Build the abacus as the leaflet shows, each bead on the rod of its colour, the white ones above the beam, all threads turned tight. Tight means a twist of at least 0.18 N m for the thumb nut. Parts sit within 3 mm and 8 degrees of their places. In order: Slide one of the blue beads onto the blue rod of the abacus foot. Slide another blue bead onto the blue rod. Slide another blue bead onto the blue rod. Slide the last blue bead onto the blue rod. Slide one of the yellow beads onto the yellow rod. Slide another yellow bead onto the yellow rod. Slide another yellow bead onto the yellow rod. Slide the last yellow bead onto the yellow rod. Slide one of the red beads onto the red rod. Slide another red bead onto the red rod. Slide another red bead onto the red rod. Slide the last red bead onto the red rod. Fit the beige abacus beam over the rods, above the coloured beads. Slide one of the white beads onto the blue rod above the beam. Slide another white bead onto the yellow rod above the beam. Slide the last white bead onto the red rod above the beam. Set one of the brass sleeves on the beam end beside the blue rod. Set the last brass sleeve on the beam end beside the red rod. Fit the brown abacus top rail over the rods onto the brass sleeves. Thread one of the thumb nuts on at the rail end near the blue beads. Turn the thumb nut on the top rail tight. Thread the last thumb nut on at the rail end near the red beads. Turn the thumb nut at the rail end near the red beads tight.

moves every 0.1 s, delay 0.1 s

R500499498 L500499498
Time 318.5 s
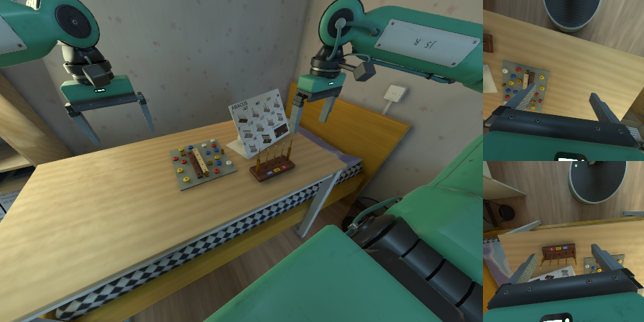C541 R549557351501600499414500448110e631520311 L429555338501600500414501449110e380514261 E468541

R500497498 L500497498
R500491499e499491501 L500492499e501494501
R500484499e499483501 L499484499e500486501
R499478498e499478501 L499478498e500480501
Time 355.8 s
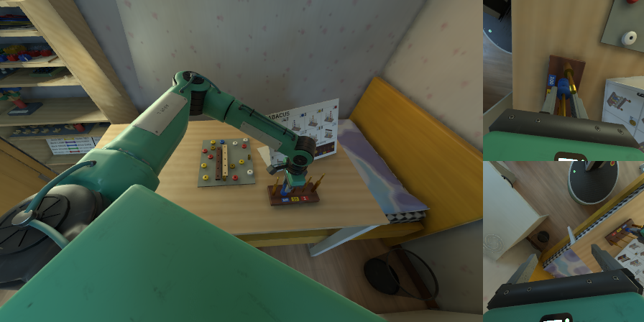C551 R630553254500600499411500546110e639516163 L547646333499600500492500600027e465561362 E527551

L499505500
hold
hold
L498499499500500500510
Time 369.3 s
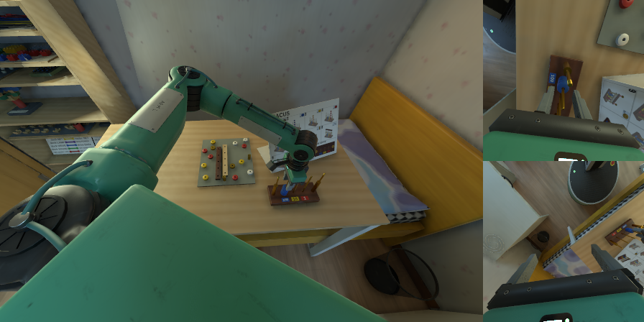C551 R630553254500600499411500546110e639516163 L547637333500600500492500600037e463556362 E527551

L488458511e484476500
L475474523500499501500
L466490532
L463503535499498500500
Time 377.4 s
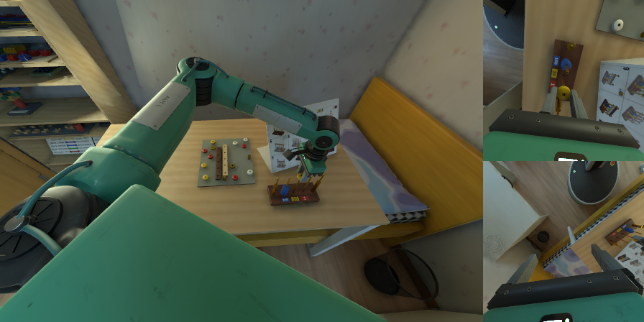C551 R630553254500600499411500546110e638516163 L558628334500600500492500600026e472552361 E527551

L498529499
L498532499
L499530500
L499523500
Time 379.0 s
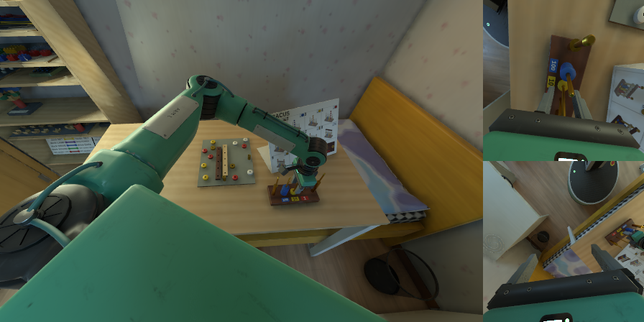C551 R630553254500600499411500546110e638516163 L557647334500600500492500600037e474562360 E527551

L499462500e497478502
L498452501e496472501
L496448503e492471501
L487457509500499500500e481477503
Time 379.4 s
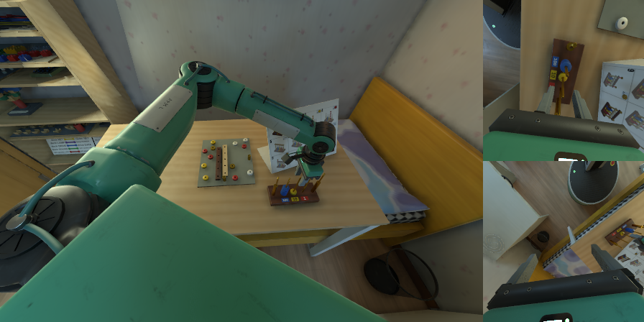C551 R630553254500600499411500546110e639516163 L557630334500600500492500600037e472554361 E527551

L473472520500497500500e468485505
L463486529500493500500e459494506
L459496533500488500500e458497504
L459502533500484500500
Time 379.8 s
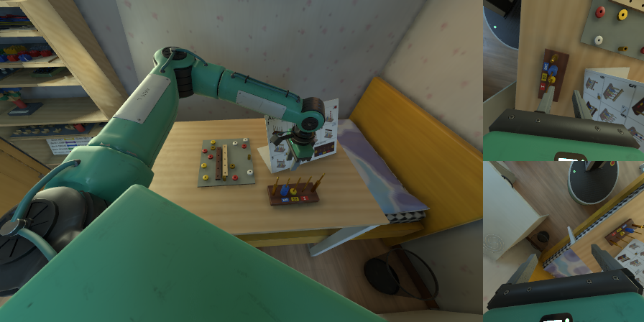C551 R630553254500600499411500546110e639516163 L546619344500600500484500599037e459547363 E527551

L460504532500483500500
L460506531500482501500
L460508532500482501500
L460509532500482500500e464505496
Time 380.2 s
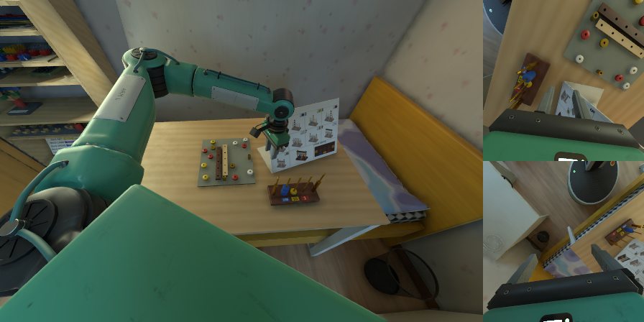C551 R630552254500600499411500546110e639516163 L529621359500600500459500591037e440547363 E527551

L460510532500482500500e466503495
L460511531500483500500e469506494
L461513531500483500500e470508493
L461514531501482500500e471508492
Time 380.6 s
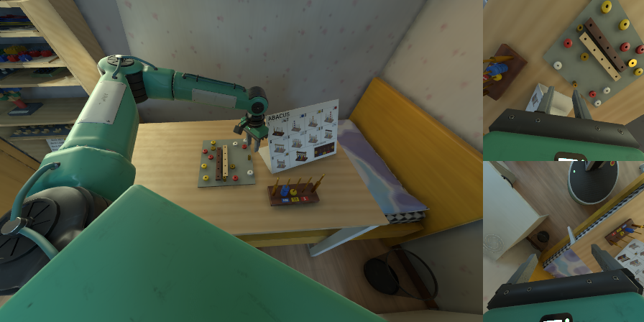C551 R630554254500600499411500546110e639517163 L512627373500600499436500577037e424550361 E527551

L461514531501482500500e474507492
L461515530500483500500e479508493
L462515530500483500500e481508493
L462515530501482500500e483506493
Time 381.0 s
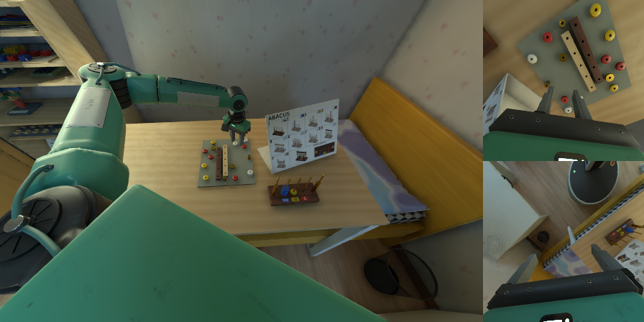C551 R630553254500600499411500546110e639517163 L495634387500600499418500557037e412553357 E527551

L462515530501482500500
L463514531500483500500
L462516530500483500500
L464517529501484500500
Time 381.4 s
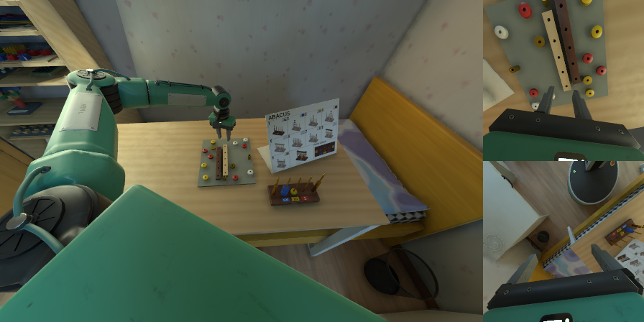C551 R630553254500600499411500546110e639516163 L479640401500600499406501533037e405556354 E527551

L467519527501488500500e498506499
L472519522500493501500
L479517516500496501500
L486514511501499500500
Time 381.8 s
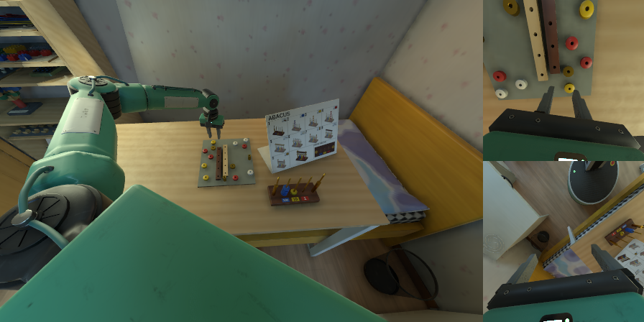C551 R630553254500600499411500546110e639516163 L465649412500600499402500517037e403560353 E527551

L491509506
L495504502
L498501500
hold
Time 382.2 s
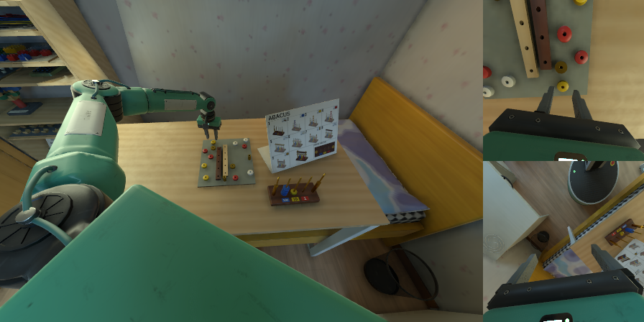C551 R630553254500600499411500546110e639516163 L462653415500600500401500517037e403562353 E527551

hold
hold
hold
L501498499
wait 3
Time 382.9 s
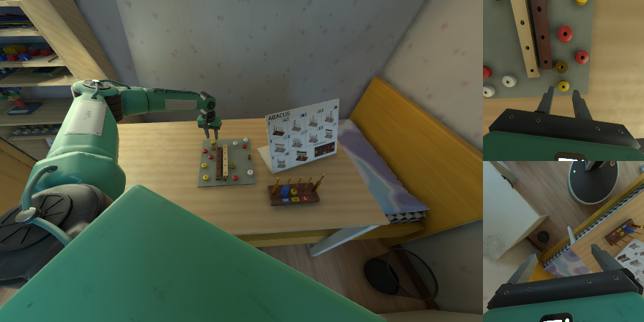C551 R630553254500600499411500546110e639516163 L462653415500600500401500517037e403562353 E527551

L500504498
L500510498
L501515499
L501516499
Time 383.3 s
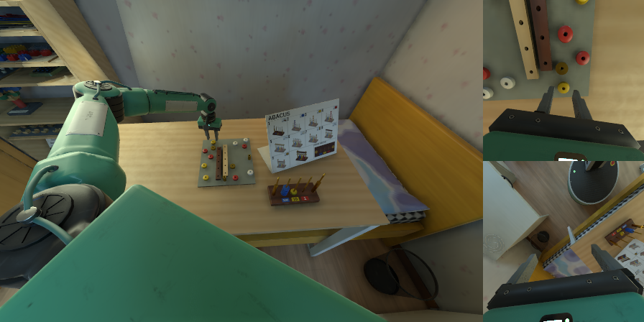C551 R630553254500600499411500546110e639516163 L462655415500600500401500517037e403563353 E527551

L500512498
L500507499
L499504499
hold
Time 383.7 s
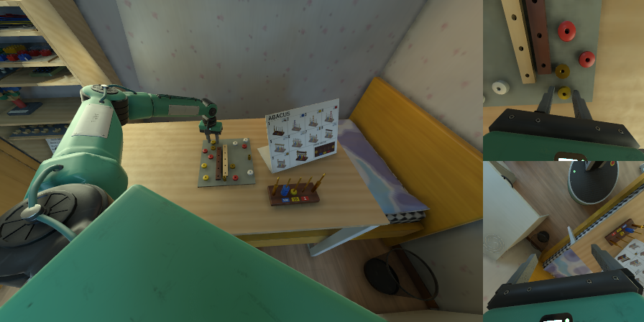C551 R630553254500600499411500546110e639516163 L463661415500600500401500517037e405566354 E527551

hold
L500499499500500500463
hold
hold
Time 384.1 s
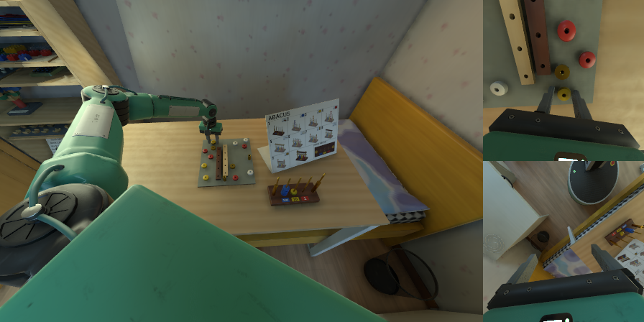C551 R630553254500600499411500546110e639516163 L463661414500600500401500517036e405566354 E527551

hold
hold
hold
L499491500
L500481499
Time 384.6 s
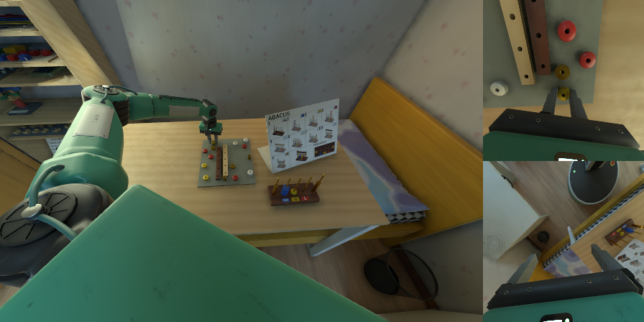C551 R630553254500600499411500546110e639516163 L463661414500600500401500517025e405566354 E527551

L505467495e495485499
L512458489500502500500e494480498
L523461480500507500500e500484501
L532471472499511500500e505489503
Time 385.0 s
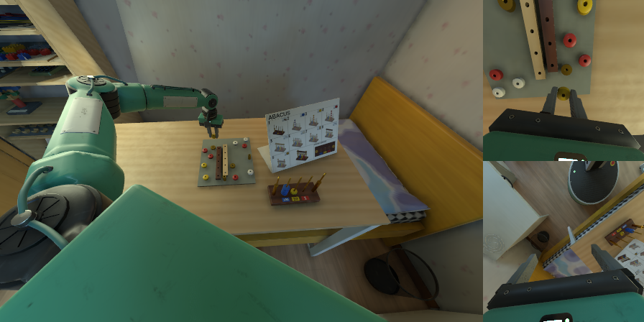C551 R630552254500600499411500546110e639516163 L466646411500600501402500520025e402559353 E527551

L538479468499515500500e508493505
L539482467500517500500e513492506
L539482466500518500500
L539483466499518500500
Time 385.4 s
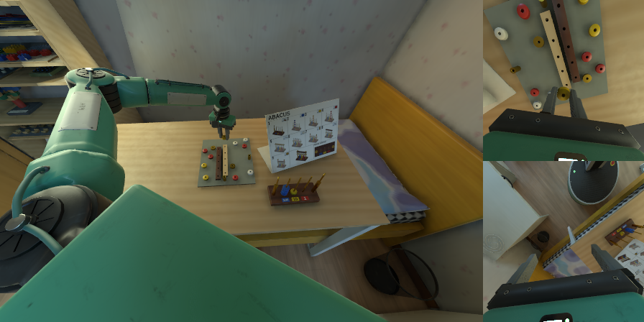C551 R630553254500600499411500546110e639516163 L483637397500600500409500542025e405555354 E527551

L539483466499518500500
L540483466500518500500e523492509
L540483466500519499500e526489509
L539483466499518499500
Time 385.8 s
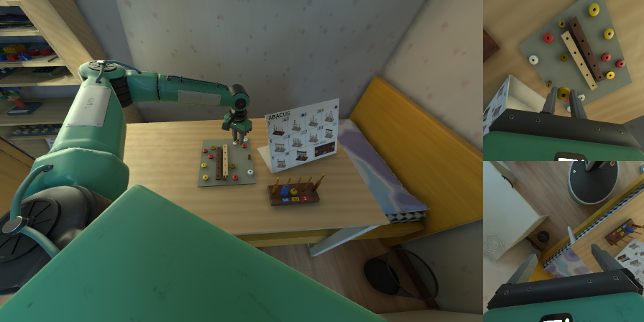C551 R630553254500600499411500546110e639516163 L501630383500600500424499565025e413552358 E527551

L539484466499518500500
L539486466500518500500
L540487465500518500500e538494508
L540488466500518500500e539491506
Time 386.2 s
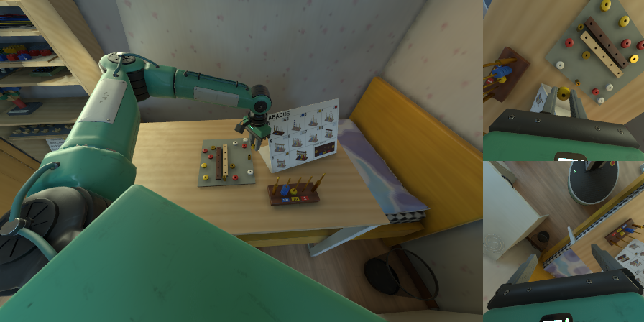C551 R630553254500600499411500546110e639516163 L518624368500600500445500584025e426549361 E527551

L540489465500518499500
L540491465500518499500
L540491466500518500500
L539494466499518500500e545499500
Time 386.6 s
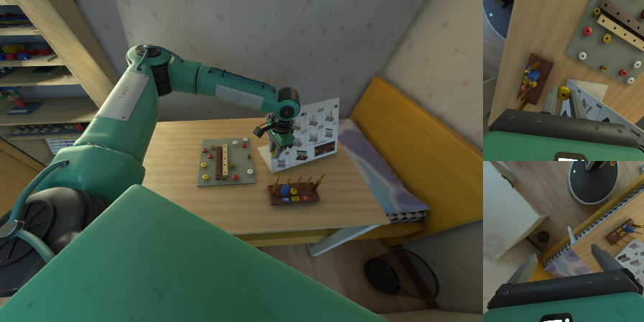C551 R630552254500600499411500546110e638516163 L536618352500600500471500596025e443545363 E527551

L538497466499515499500e546498497
L535499469500511499500
L528504475500506500500
L521507481500503500500
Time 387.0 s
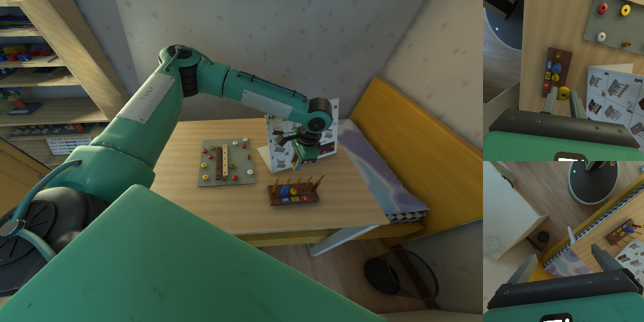C551 R630553254500600499411500546110e638516163 L552618338500600500491500600025e462545362 E527551

L512508489
L505506494500500499500
L501503497
L499501499
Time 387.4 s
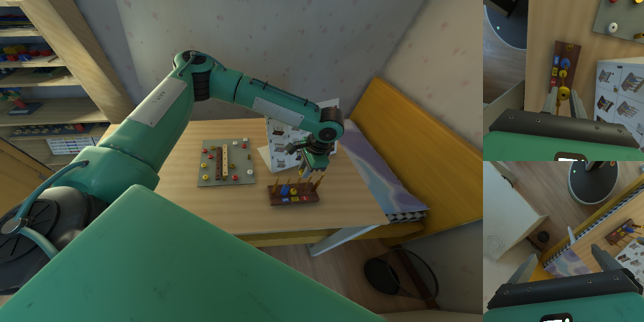C551 R630553254500600499411500546110e638516163 L558622334500600500492500600025e471548361 E527551

hold
hold
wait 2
L497499500
hold
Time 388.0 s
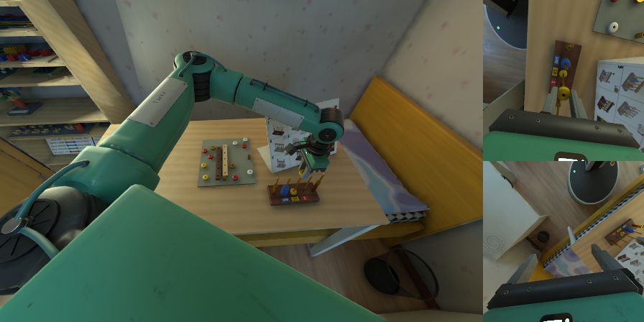C551 R630553254500600499411500546110e638516163 L558622334500600500492500600025e471548361 E527551

hold
hold
L498504499
L498510499
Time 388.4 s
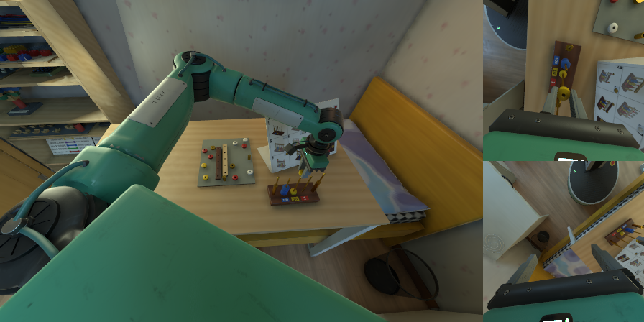C551 R630553254500600499411500546110e638516163 L557622334500600500492500600025e470548361 E527551

L498512499
L499510499
L499511499
L499513499e502505500
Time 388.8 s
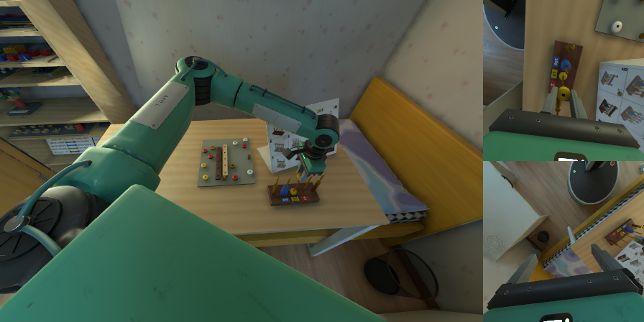C551 R630553254500600499411500546110e638516163 L557627334500600500492500600025e471551361 E527551

L498522500e505509499
L498529500
L498532499
L498530500
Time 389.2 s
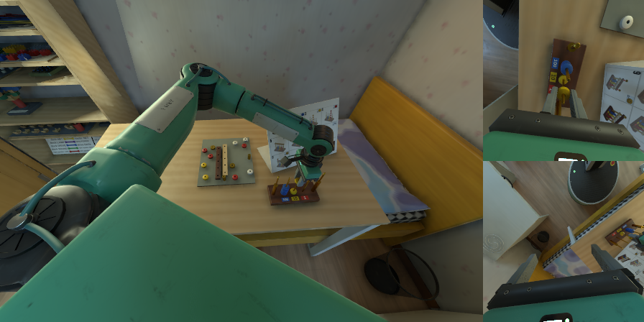C551 R630552254500600499411500546110e638516163 L557637334500600500492500600025e472555361 E527551

L498525499
L499516499
L499508499
hold
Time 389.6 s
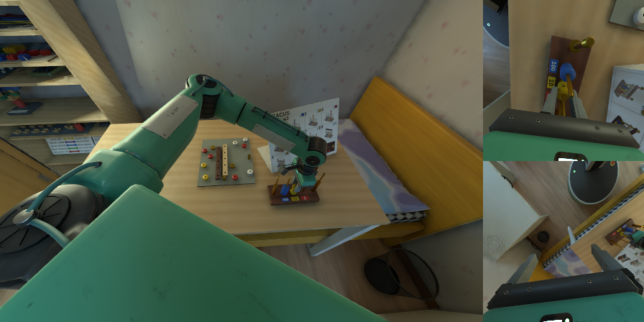C551 R630552254500600499411500546110e638516163 L557647334500600500492500600025e473562360 E527551

hold
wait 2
L498498500500500500512
hold
hold
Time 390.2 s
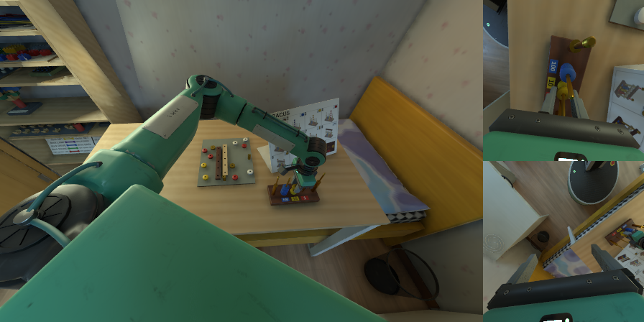C551 R630552254500600499411500546110e638516163 L557647334500600500492500600037e473562360 E527551

hold
L499498499
L499491499
L499482500
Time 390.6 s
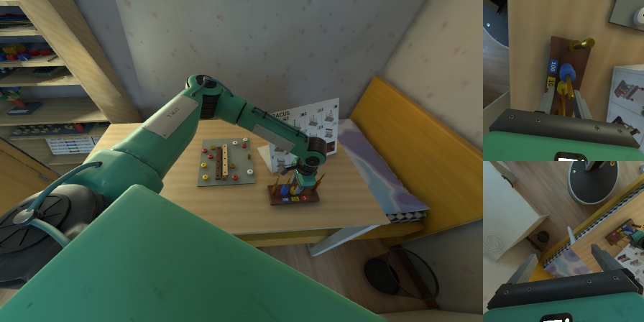C551 R630552254500600499411500546110e638516163 L557647334499600500492500600037e473562360 E527551

L499467500e498479502
L498455500
L495448501
L488451502
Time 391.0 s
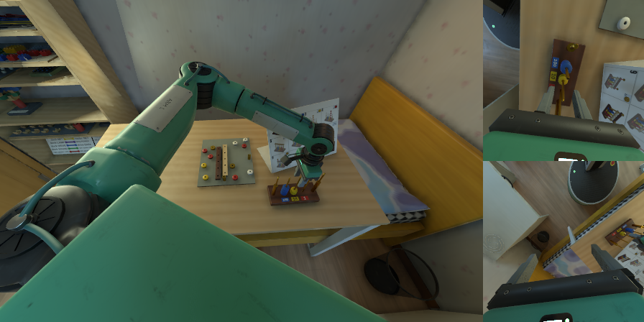C551 R630553254500600499411500546110e638516163 L557631334500600500492500600037e472554361 E527551

L472465505500503500500e472479504
L456481509500506500500e458485505
L448493511500510500500
L446499511500514500500
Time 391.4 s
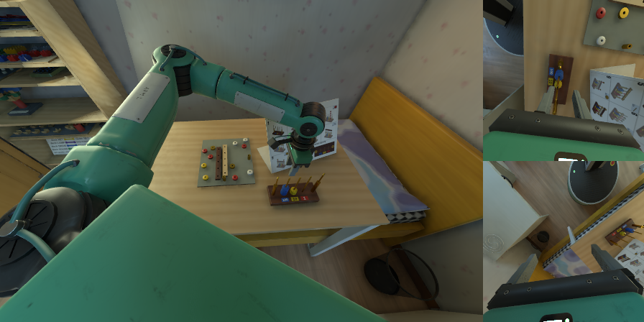C551 R630553254500600499411500546110e638516163 L543619337500600500498500600037e459545363 E527551

L446502510500517500500
L446504510499517501500
L447505510499517501500e447503493
L447506510500517500500e446501489
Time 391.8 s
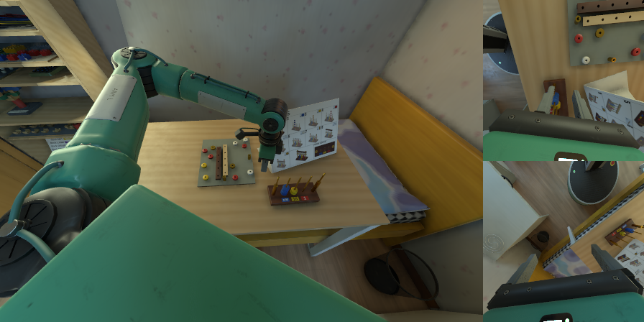C551 R630553254500600499411500546110e639516163 L520620342500600500523500597037e434547362 E527551

L447507510500516500500
L446508510500516501500
L447509510500517501500
L448510511500517500500
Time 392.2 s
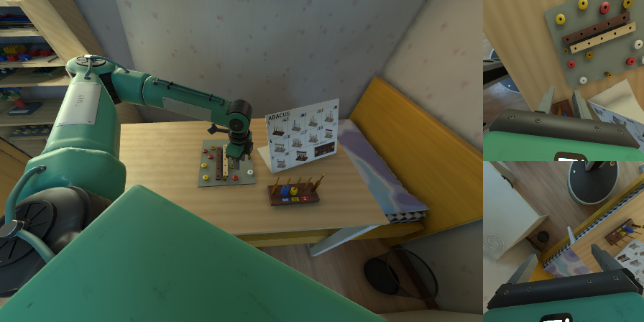C551 R630553254500600499411500546110e639516163 L497624347500600500547500588037e410549356 E527551

L448511510500517500500
L448513510500517500500e454506469
L451519509500517501500
L456526508500516501500
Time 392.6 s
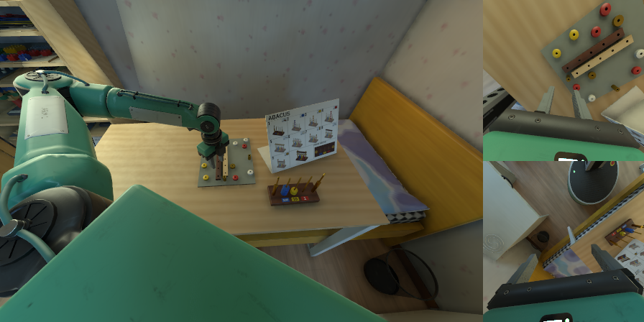C551 R630553254500600499411500546110e639516163 L475630352501600500568500573037e387552344 E527551

L465533507500514500500
L475537505500511500500
L485534502501507500500
L492528501
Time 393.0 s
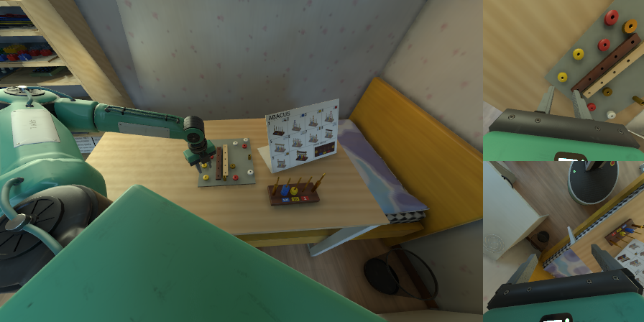C551 R630553254500600499411500546110e639516163 L461645355500600499581500559037e377557335 E527551

L497519500
L499511499500500500500
L499505499
L499501499
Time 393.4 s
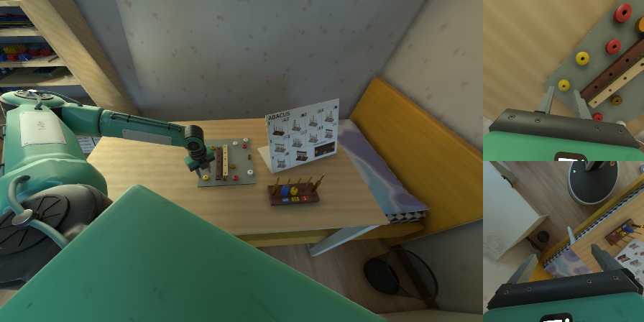C551 R630553254500600499411500546110e639516163 L459652355500600500582500558037e377560335 E527551

hold
hold
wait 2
L501499499
hold
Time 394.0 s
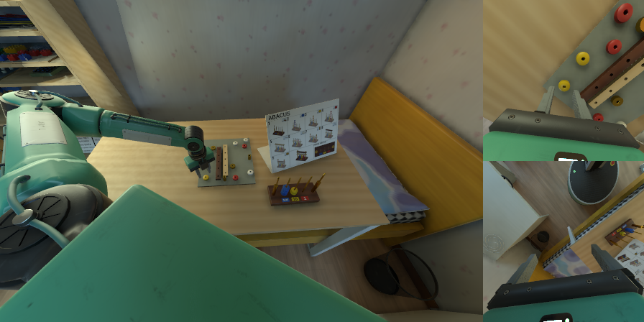C551 R630553254500600499411500546110e639516163 L459653355500600500582500558037e377560335 E527551

hold
hold
L500505500
L500511500e506500506
L500515500
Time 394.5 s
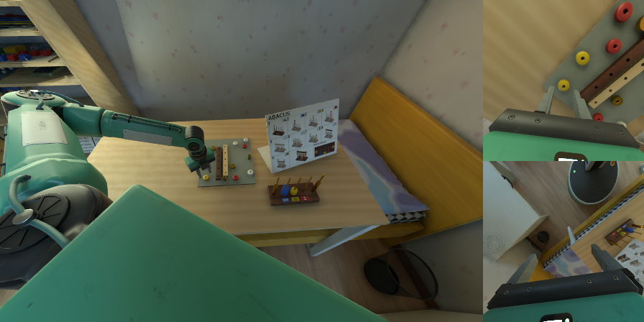C551 R630553254500600499411500546110e639516163 L460653355500600500582500558037e378560336 E527551

L500516500
L499514499
L499508500
L500504499
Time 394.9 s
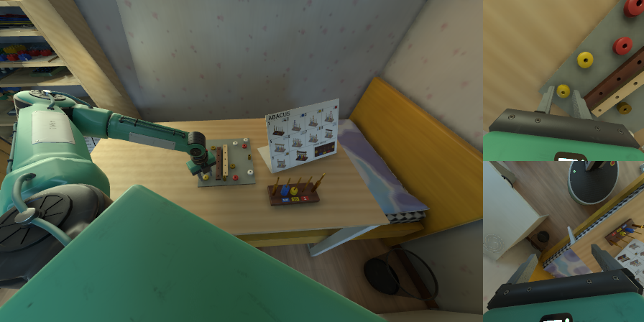C551 R630553254500600499411500546110e639516163 L460660356500600500582500558037e380561338 E527551

L500501499
hold
L499500500500500500463
hold
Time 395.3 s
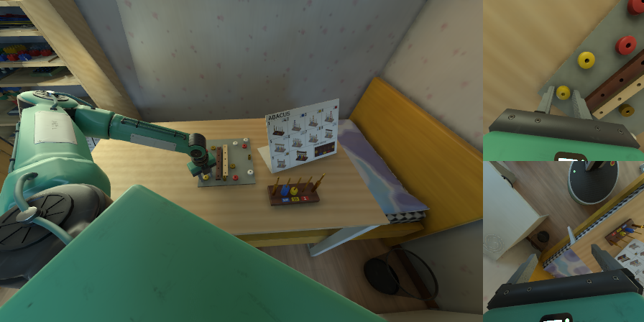C551 R630553254500600499411500546110e639516163 L460662356500600500582500558037e381562338 E527551

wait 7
L499500499
hold
hold
L499491499
L500481499
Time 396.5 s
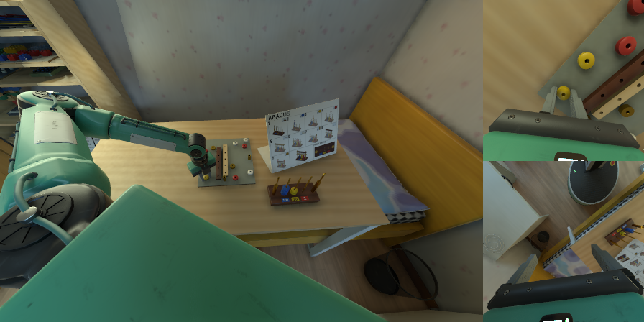C551 R630553254500600499411500546110e639516163 L460662356500600500582500558026e381562338 E527551

L506467498500499500500
L514457496500497500500
L527458494500492500500e512488513
L539466492500488500500e528489524
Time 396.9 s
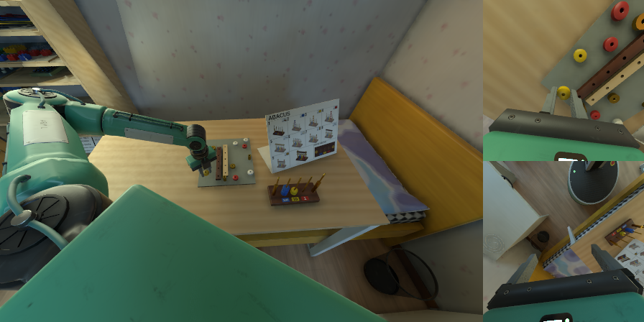C551 R630553254500600499411500546110e639516163 L463649355500600500580500560026e379559337 E527551

L546471490500485500500e537489529
L548474489500483500500
L548476489500483500500
L548477489500483500500
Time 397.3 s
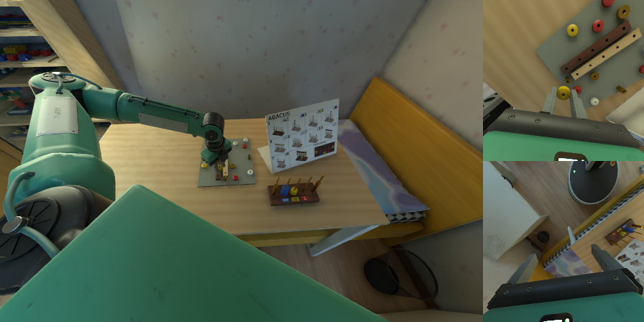C551 R630553254500600499411500546110e639516163 L482635351500600500565500576026e393554348 E527551

L549479488500483500500
L550481488500482499500e551490521
L551483488500482499500e552489518
L551484489500483499500e555490514
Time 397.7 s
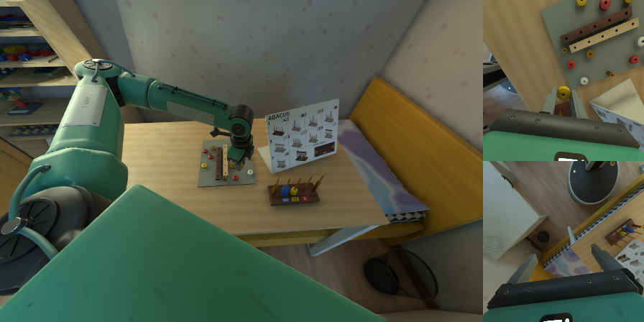C551 R630553254500600499411500546110e639516163 L503626346499600500543500590026e414551358 E527551

L551487489500483500500
L551489488500483500500
L552491488500483499500
L551494488501483499500
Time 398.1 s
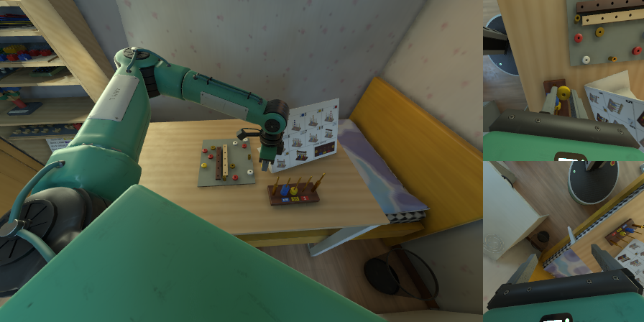C551 R630553254500600499411500546110e639516163 L526620341499600500518501598026e439547363 E527551

L549496489501485499500e552497498
L546499490500488499500e550498495
L538503491500492499500
L527507493500496499500
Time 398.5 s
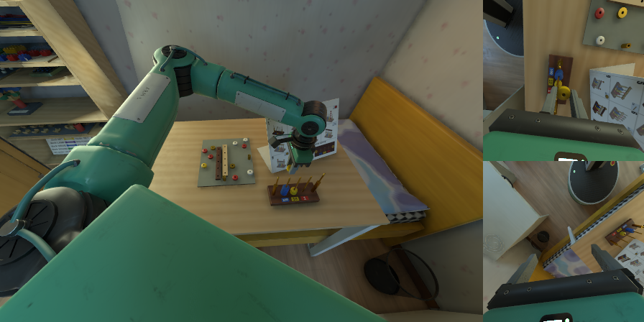C551 R630553254500600499411500546110e639516163 L549618336499600500496500600026e462546362 E527551

L516508496
L507507498
L502504499
hold
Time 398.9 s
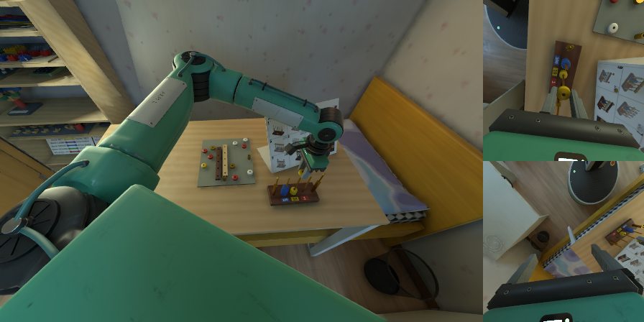C551 R630553254500600499411500546110e638516163 L557622334500600500492500600026e470549361 E527551

hold
hold
hold
L498499500
L497498500
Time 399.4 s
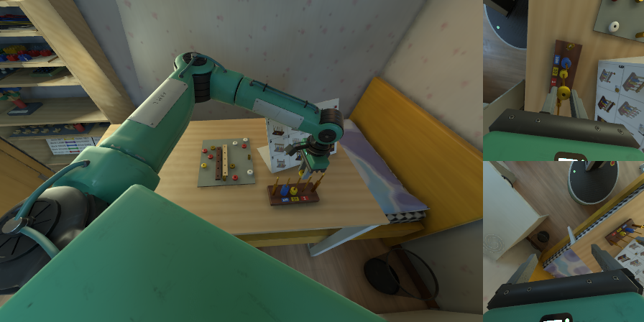C551 R630553254500600499411500546110e639516163 L558622334500600500492500600026e471549361 E527551

hold
hold
hold
L499505500
L499510500
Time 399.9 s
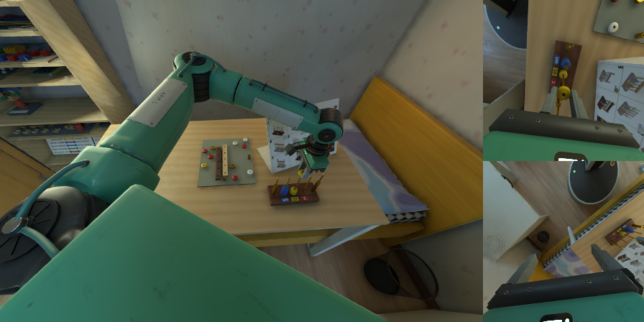C551 R630553254500600499411500546110e639516163 L557622334500600500492500600026e470549361 E527551

L499511499
L499510499
L499511499
L499513500
